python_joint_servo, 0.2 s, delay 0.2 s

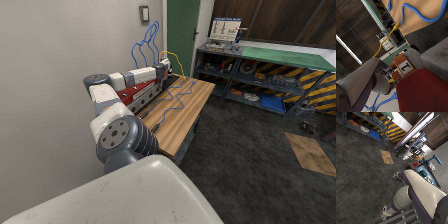R joints 76 34 -61 109 51 -98 61, 575 -116 138, 0 0 -100, 100 0 0, 96, tips 15 -12 123, 21 106 124, 4 106 125, -13 107 122, -28 104 102. L joints 109 104 -114 86 2 -39 0, 408 863 163, -5 99 -12, -100 -4 6, 12, tips 14 -33 124, 21 -59 127, 0 -59 127, -13 -54 121, -28 -51 110. Torso joints 566. Base. Head 64 43. Camera 87 75 482, 32 65 -69, 90 -44 0
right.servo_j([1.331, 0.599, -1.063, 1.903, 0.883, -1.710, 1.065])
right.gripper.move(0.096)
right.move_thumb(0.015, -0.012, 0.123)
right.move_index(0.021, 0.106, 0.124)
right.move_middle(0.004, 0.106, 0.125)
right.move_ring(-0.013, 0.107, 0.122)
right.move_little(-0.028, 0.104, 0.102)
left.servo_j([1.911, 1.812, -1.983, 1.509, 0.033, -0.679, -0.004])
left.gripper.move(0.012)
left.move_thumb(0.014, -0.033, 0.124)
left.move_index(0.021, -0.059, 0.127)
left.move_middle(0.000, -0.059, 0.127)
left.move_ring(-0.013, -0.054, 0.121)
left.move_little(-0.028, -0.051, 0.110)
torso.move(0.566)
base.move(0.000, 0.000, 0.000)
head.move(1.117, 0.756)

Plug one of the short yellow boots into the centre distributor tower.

right.servo_j([1.330, 0.599, -1.064, 1.903, 0.882, -1.709, 1.065])
left.servo_j([1.910, 1.814, -1.980, 1.517, 0.034, -0.686, -0.007])
left.gripper.move(0.035)
left.move_thumb(0.015, -0.017, 0.124)
left.move_index(0.021, -0.077, 0.125)
left.move_middle(0.000, -0.073, 0.125)
left.move_ring(-0.013, -0.073, 0.122)
left.move_little(-0.029, -0.070, 0.109)
